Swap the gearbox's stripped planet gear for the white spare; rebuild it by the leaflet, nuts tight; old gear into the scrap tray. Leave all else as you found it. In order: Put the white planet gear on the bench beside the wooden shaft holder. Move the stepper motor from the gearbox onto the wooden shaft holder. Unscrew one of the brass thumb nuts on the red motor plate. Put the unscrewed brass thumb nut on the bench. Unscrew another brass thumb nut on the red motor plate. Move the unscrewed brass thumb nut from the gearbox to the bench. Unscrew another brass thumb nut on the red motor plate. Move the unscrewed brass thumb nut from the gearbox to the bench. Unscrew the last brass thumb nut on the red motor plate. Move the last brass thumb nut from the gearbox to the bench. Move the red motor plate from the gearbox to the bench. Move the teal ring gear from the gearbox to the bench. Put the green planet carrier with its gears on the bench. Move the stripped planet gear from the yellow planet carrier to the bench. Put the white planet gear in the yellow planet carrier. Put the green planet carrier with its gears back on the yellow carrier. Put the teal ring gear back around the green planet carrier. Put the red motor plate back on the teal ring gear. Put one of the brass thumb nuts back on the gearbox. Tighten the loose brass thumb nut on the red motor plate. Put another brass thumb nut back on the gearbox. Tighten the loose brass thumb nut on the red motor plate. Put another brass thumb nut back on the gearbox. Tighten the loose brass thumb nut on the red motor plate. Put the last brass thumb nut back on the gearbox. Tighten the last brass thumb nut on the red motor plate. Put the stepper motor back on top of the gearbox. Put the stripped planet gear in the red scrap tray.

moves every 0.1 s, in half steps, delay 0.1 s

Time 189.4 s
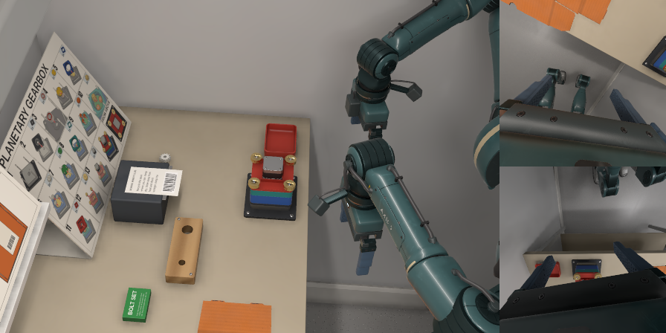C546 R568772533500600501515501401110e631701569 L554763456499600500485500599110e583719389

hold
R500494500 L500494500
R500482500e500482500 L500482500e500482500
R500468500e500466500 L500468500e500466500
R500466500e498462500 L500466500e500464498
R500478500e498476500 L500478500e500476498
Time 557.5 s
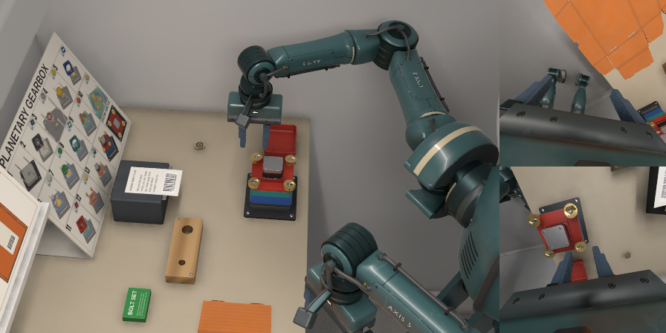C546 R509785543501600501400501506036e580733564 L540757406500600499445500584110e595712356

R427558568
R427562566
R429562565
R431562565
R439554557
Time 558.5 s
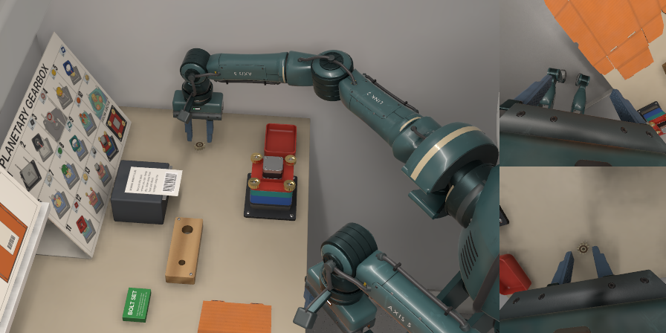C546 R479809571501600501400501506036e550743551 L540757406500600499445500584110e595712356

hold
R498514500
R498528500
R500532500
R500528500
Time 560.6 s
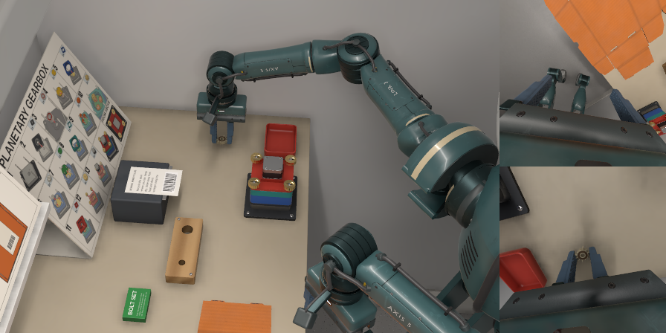C546 R495811572500600501400500506025e567736560 L540757406500600499445500584110e595712356

R598486505
R598488505
R590488506
R570492505500500500500
R548496502
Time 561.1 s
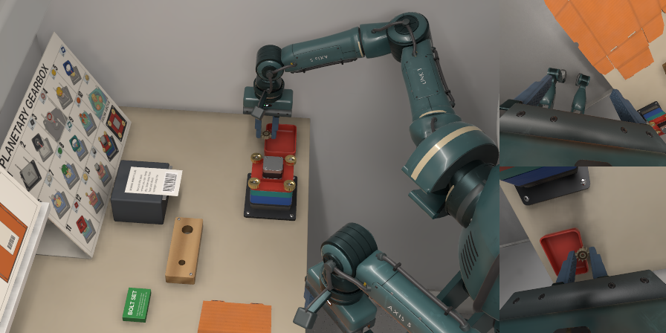C546 R521807573500600501400500506025e591727564 L540757406500600499445500584110e595712356

R524498501
hold
hold
hold
R500516500
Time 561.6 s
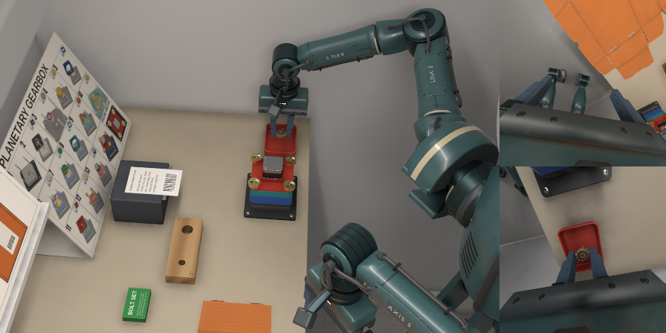C546 R527807573500600500400500506025e597725564 L540757406500600499445500584110e595712356

R500534500
R498540500e488516503
R500534502e490514502
R500520502e494510502
hold
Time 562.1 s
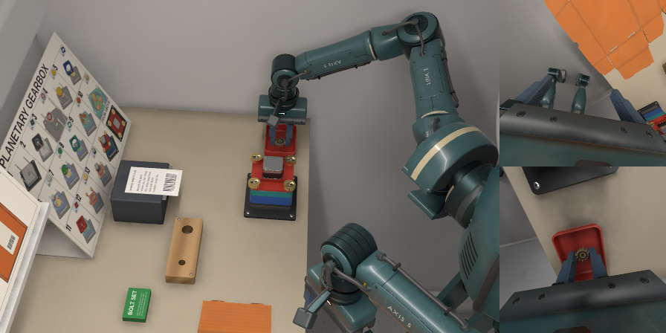C546 R528815573500600500400500506025e595727564 L540757406500600499445500584110e595712356

hold
hold
R500500500500498498510
R500500500500498498507
R500500500500500500500
hold
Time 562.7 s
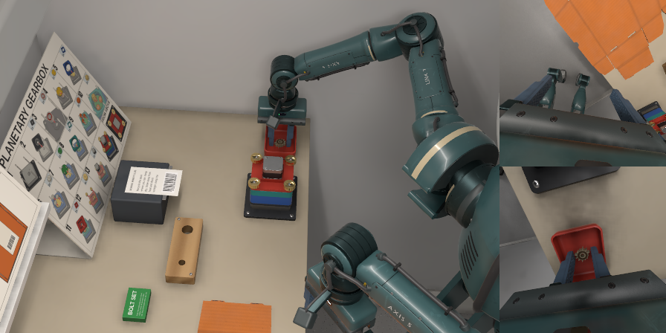C546 R527815573501600500400501505032e594728564 L540757406500600499445500584110e595712356

R502498500
R500482500
R500462498
R506440492
R515424483500500500528
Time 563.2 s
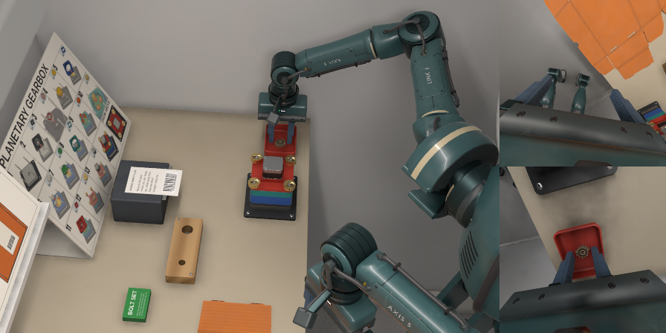C546 R527811573501600500400501505032e596726564 L540757406500600499445500584110e595712356

R523414475e544476492
R529412469
R528416467
R529422469
R521438475
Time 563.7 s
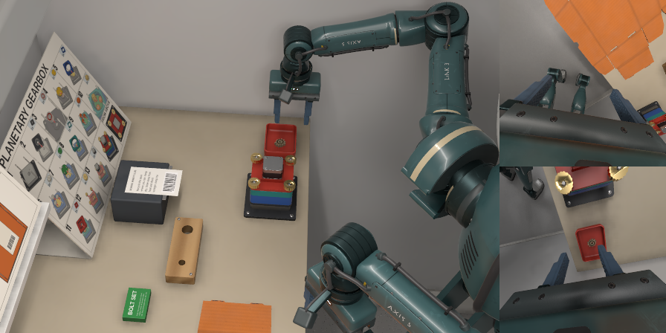C546 R533789567500600501400500505060e607719561 L540757406500600499445500584110e595712356

R515458483
R508480492
hold
hold
hold
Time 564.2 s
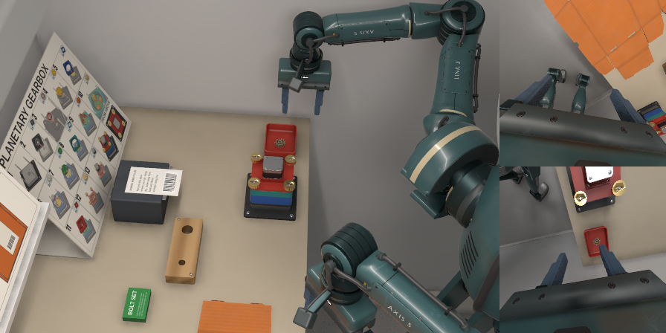C546 R537779563501600501400500506060e611715559 L540757406500600499445500584110e595712356

hold
hold
hold
hold
hold
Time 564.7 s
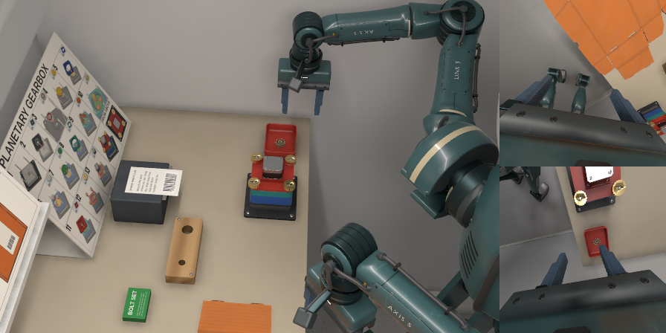C546 R537779563501600501400501506060e611715559 L540757406500600499445500584110e595712356

hold
hold
hold
hold
hold
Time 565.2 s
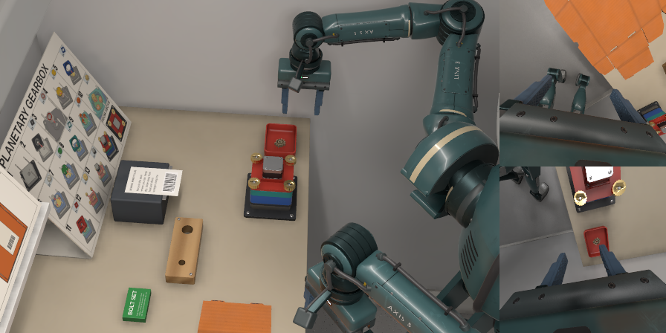C546 R537779563501600501400501506060e611715559 L540757406500600499445500584110e595712356

done
